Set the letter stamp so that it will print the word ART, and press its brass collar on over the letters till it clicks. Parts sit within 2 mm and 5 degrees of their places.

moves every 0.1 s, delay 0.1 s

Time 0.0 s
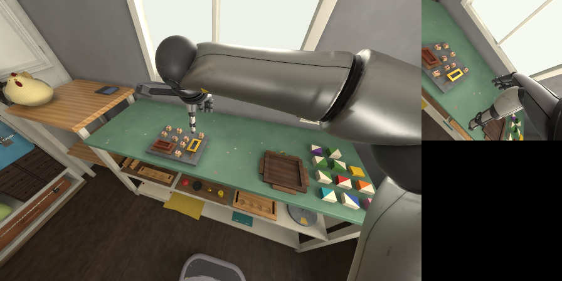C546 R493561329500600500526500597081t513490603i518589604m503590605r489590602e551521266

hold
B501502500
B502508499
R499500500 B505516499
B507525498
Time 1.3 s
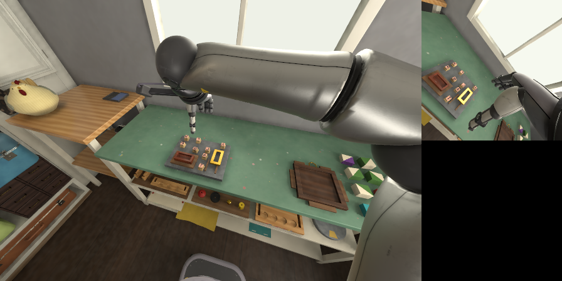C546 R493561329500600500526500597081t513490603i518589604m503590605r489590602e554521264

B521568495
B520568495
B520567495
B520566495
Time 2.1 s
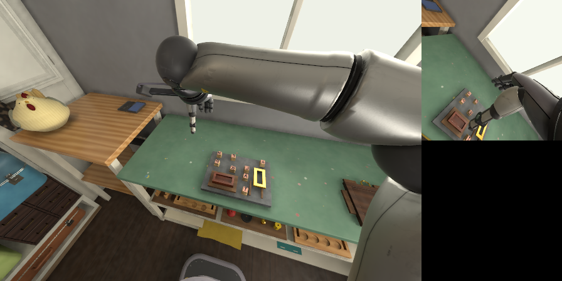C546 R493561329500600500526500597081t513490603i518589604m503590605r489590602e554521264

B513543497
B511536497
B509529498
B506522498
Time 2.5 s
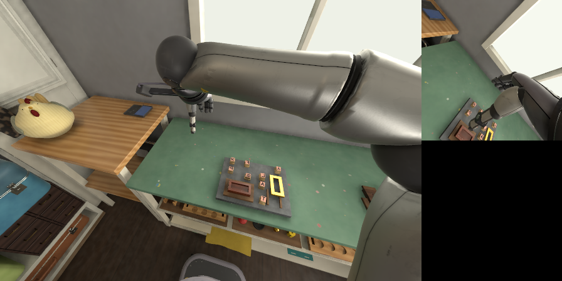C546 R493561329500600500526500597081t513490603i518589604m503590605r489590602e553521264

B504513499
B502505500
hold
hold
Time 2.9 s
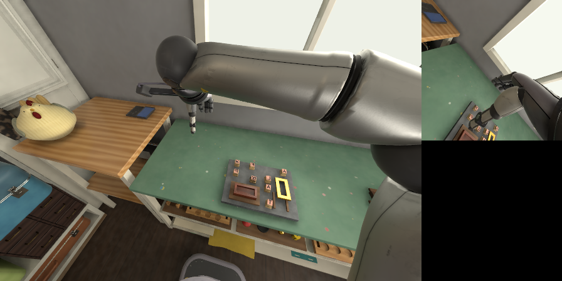C546 R493561329500600500526500597081t513490603i518589604m503590605r489590602e552521265

hold
hold
hold
hold
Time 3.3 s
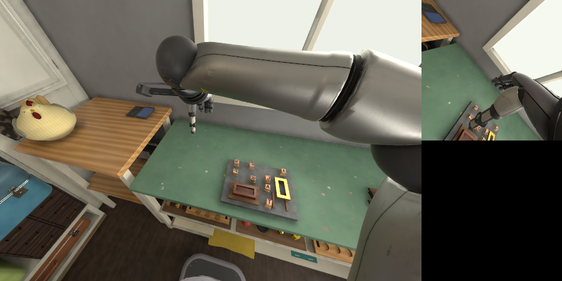C546 R493561329500600500526500597081t513490603i518589604m503590605r489590602e551521266

hold
hold
Ri501500500r500493501
Rm501500500r500468497
Ri502500500m502500500r501447475
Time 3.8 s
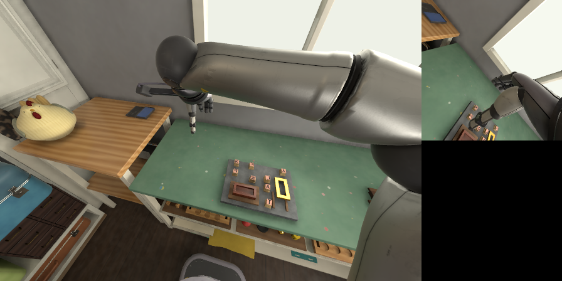C546 R493561329500600500526500597081t513490603i518589604m503590605r489589602e551521266

Rr502455458
Rr502477462
Rr501495479
hold
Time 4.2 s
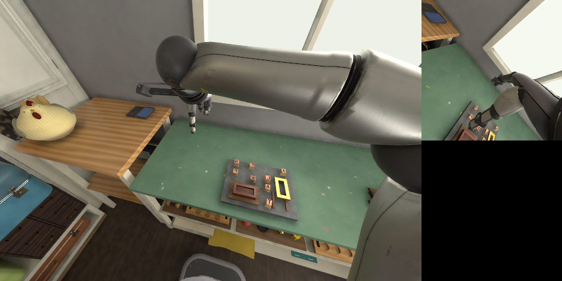C546 R493561329500600500526500597081t513490603i520589604m505590605r491534566e551521266

Rr500500495
hold
R499499501501501501500
R498497503503502503500r500500499
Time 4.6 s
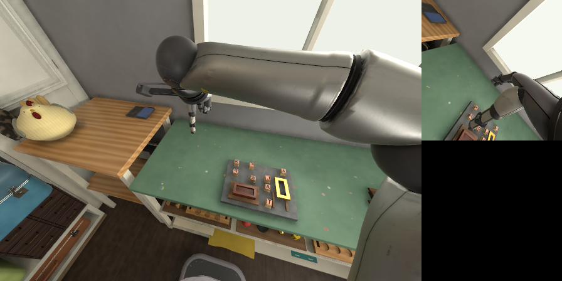C546 R493561329500600500526500597081t513489603i520589604m505590605r492534557e551521266

R498496507506504505500
R497493510508505508500e501496495
R496491513510506511500e501494493
R495488515513508513500e501493491
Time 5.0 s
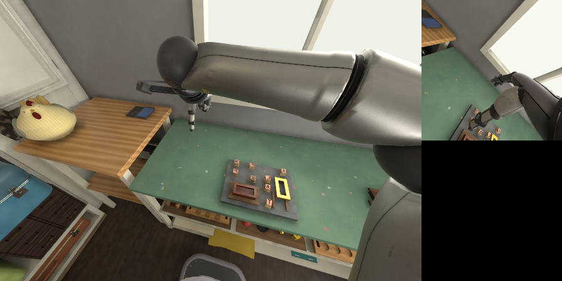C546 R492560331495600505530496595081t513489603i520589604m505590605r492534556e552521265

R494485517515509516500e502493490
R494482518516509519500e503493489
R493478519517508523500e503492487
R493475518518507526500e504491486
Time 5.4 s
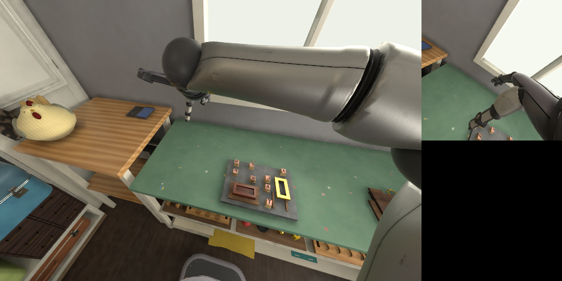C546 R490555338479595523540487591081t513489603i520589604m505590605r492534556e552518262

R492471517518506529500e504490484
R492468514517505531500e504490483
R493466511516502533500e504490481
R494464507514499535500e505490479
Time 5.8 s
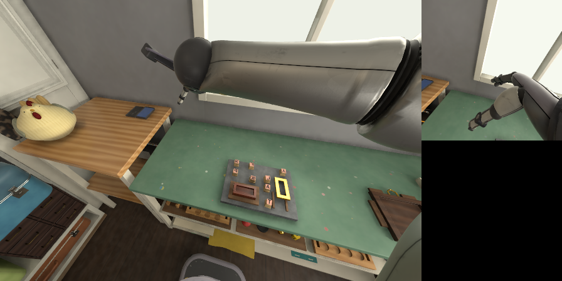C546 R487546345454577544552484584081t513489603i520589604m505590605r492534556e553515257

R496462502513495536500e508490478
R500461497512490534500e513493478
R506467492511484527500e521497481
R512477488511481516500e528502485
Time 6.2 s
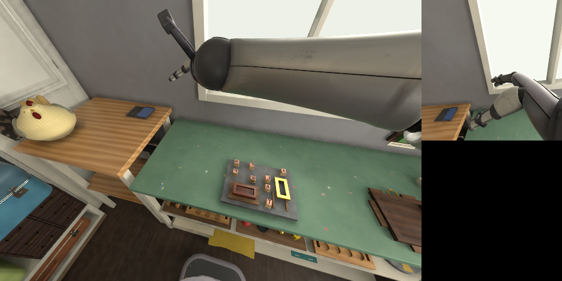C546 R484532347427544552554491584081t513489603i520589604m505590605r492534556e555512250

R516489485510479505500e533507490
R517501482510479497500e535511492
R519511480509479492500e536514493
R520520477507480489500
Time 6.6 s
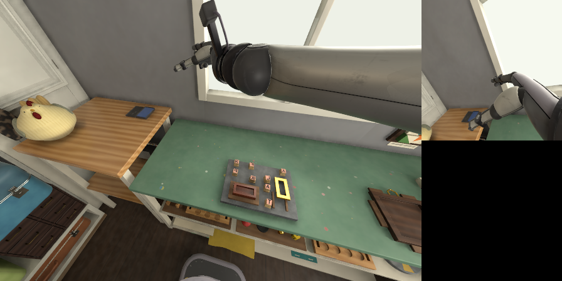C546 R489526341412529537534486593081t513489603i520589604m505590605r492534556e565514245

R522529475504480486500
R524536474501481484500e533518491
R526543473499482482500e532519491
R530550473497484480500e531521490
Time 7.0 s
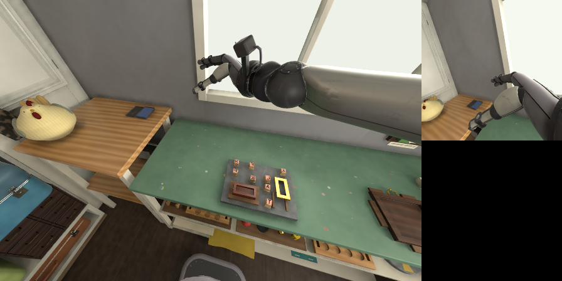C546 R496534332410540518509477597081t513489603i520589604m505590605r492534556e577519242

R534555474495487478500e530522489
R537558475494489476500e528522488
R540560477494492475500e526523488
R543560479494495474500e525523488
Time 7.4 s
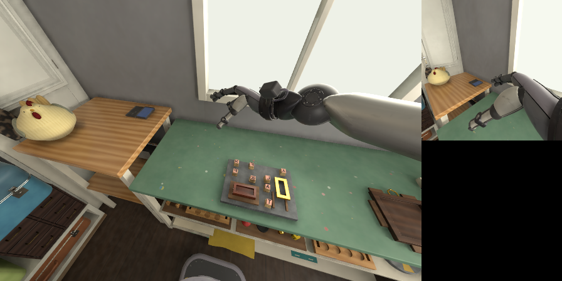C546 R507553323420561501488482598081t513489603i520589604m505590605r492534556e588526239

R546558481494498474500e523524488
R548555483494500474500e521524487
R549552486494502475500e519524487
R548548488495504476500e517523488
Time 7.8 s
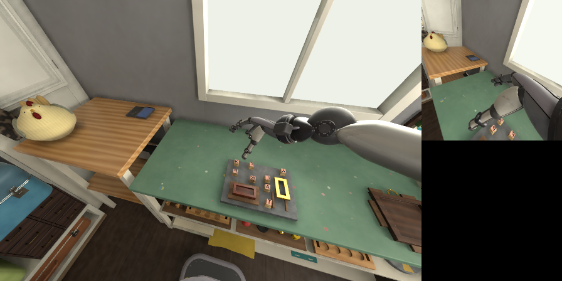C546 R523574315441581493480494598081t513489603i520589604m505590605r492534556e596535234

R547543491497506477500e515522488
R546538492498508478500e513521488
R544534494499509479500e511520489
R542528495500509480500e510519489
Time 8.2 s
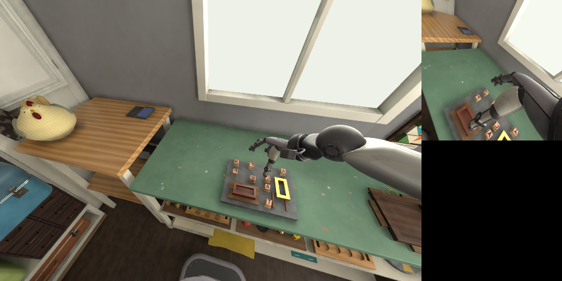C546 R541590311464593491487504599081t513489603i520589604m505590605r492534556e601543230

R538524496501509482500e509518490
R535519497502509484500e507515490
R531516498503509486500e506514491
R527512498503508488500e505513492
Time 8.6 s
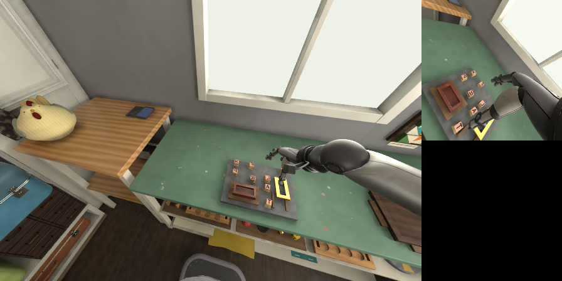C546 R555599310484598494498505600081t513489603i520589604m505590605r492534556e604549226

R522509499503508490500e505512493
R518507499502507492500
R514505499502505494500
R510503499501503495500
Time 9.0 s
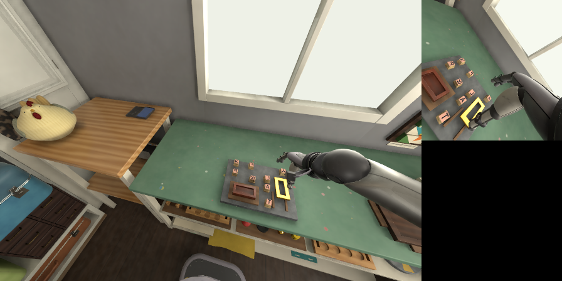C546 R564603309495600499508502600081t513489603i520589604m505590605r492534556e606554224

R506501500501502497500
hold
R500500500
hold
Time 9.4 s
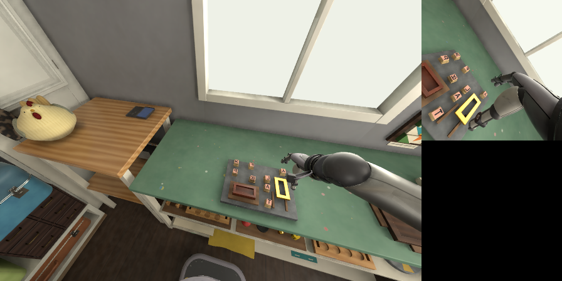C546 R567604309500600500511500599081t513489603i520589604m505590605r492534556e606555223

hold
hold
hold
hold
R498499500
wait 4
R499505500e500506500
R499513501e500514500
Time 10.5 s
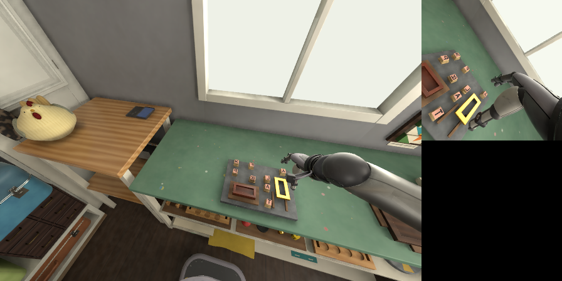C546 R567604309500600500512500599081t513489603i520589604m505590605r492534556e606555223

R499521500e500522500
R499523500e500525500
R499519500e500521500
Re500513500
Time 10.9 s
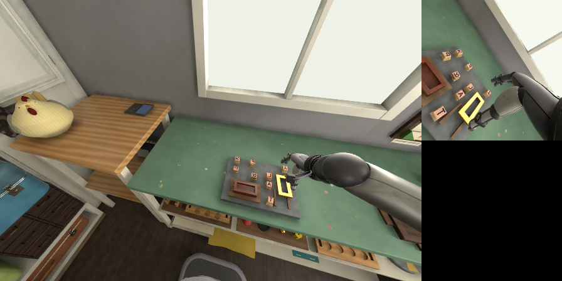C546 R567604309500600500512500599081t513489603i520589604m505590605r492534556e606554223

hold
hold
hold
R497506502500503500500t500505501i500494501m500495500
R495514504500506500500t500509501i500490501m500491500
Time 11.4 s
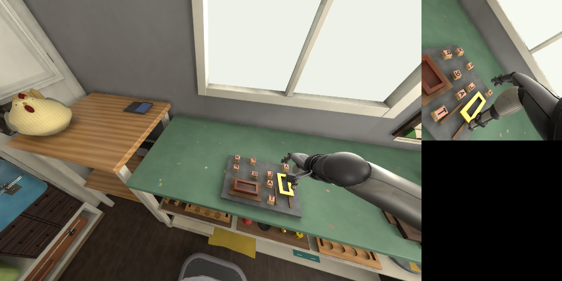C546 R567604309500600500512500599081t513489603i520589604m505590605r492534556e606555223

R491526508500512499500t500511501i500486501m500488500
R488535511500516499500t500513500i500488500m500488500
R486539512500516499500t500512500i500489500m500488500
R486537512501513500500t500512500i500489500m500488500
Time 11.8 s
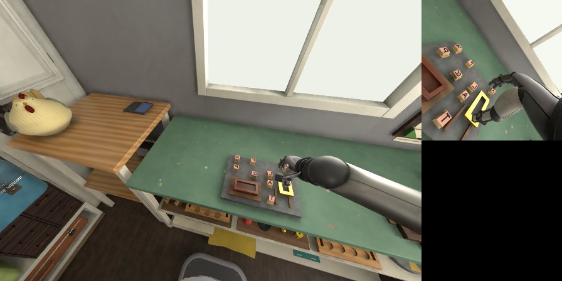C546 R565611311500600500523500597062t513501605i520574606m505577605r492534556e605551230

R489528509501508500500t500513500i500489500m500488500
R493518505t500505500i500498500m500498500
R496509502t501518497i499492499m500492498r500500498
R498504501t500503500i500498500m500496500r500500499
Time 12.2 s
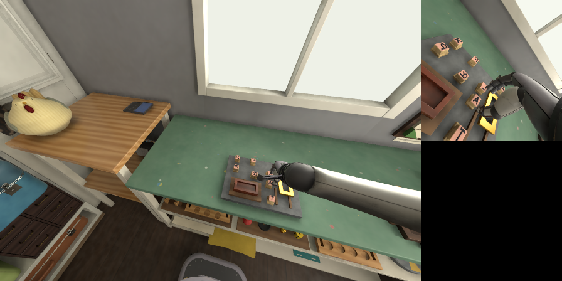C546 R562622314500600500534500594036t513515605i520563606m505564605r492534556e601549241

Rt501513497i499490498m500491498r500500499
R499500500t499495501i501501500m500500501r500500501
hold
hold
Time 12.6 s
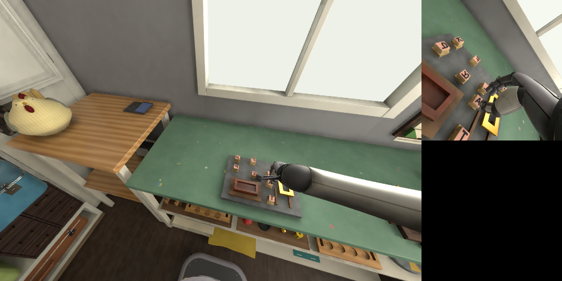C546 R561623315500600500535500594020t513525603i519556604m505558604r492534555e601549242

Rm500501500
hold
hold
R499503500t500501500i500499500m500499500
R499508500500499500500i499500500m500500501
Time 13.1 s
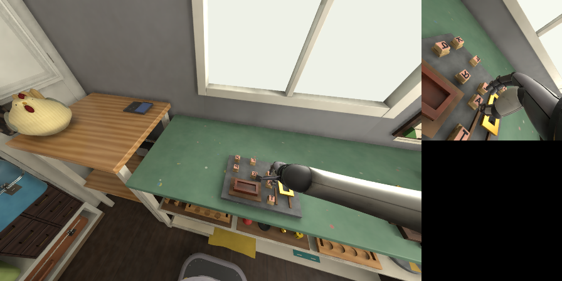C546 R561623315500600500534500594030t512518604i520561605m505561605r492534556e601549242

R500515499t501506499i499498500m500498500r500500499
R500520499499499500500t500501500i500499500m500499500r500501500
R500520499r500501500
R499516500r500500501
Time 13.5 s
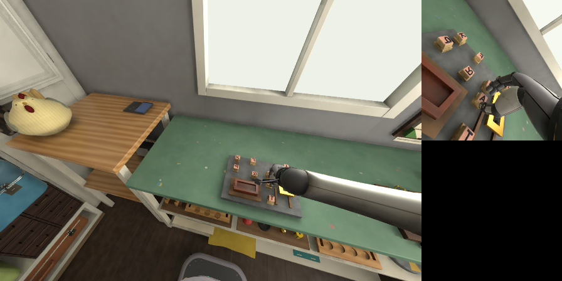C546 R561628315500600500534500594025t513521604i520559605m505559605r492534555e601551243

R499509500
Rt500499500
hold
Rt500504500i500496500m500496500
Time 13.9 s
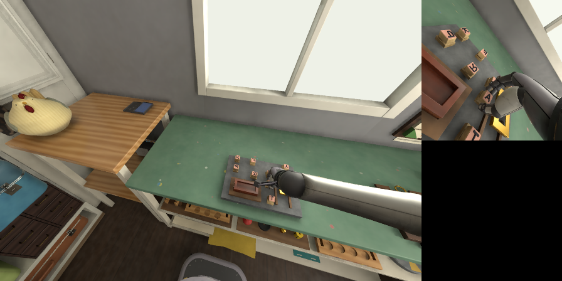C546 R561631315500600500533500594027t512520604i520559605m505559605r492534556e601552245

Rt500505500m500495500
Rt500505500i500495500m500495500
Rt500502500i500499500m500499500r500500499
Rt501508498i499497499m500497498r500500498
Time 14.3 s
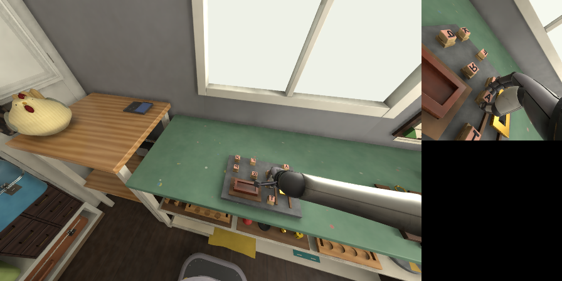C546 R561631315500600500533500594020t512523605i520555605m505555606r492534556e601552245

Rt501514496i499494498m500494497r500500497
R499499500t502516495i499493498m500493497
R499497500t501516495i499492498m500492498r500500498
R499492500r500500498
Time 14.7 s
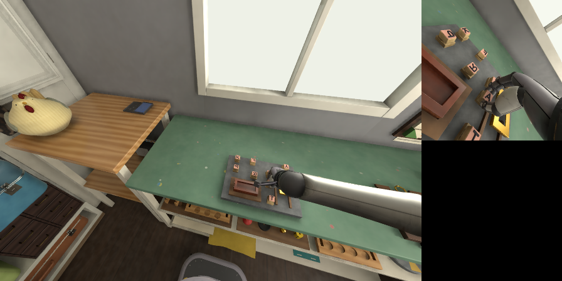C546 R561631315500600500533500594017t513525604i520555605m506555605r492534553e601552245

R499482500m499492497r500500498e502498492
R499473500r500500498e502494488
R499471500
R499474500r500500498
